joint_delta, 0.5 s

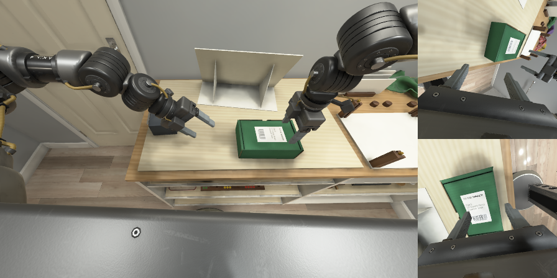R joints 121 39 -118 129 -69 13 86, 425 -261 172, 1 0 -100, -100 -3 -1, 75. L joints 95 38 -98 130 -39 -1 2, 413 37 179, 1 -70 -71, 2 -71 70, 80. Torso joints 747. Base. Head 2 57. Camera 120 2 579, 54 2 -84, 4 -100 0

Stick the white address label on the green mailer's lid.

R634662451568430567393504 L499500499500500499499500 B500500500
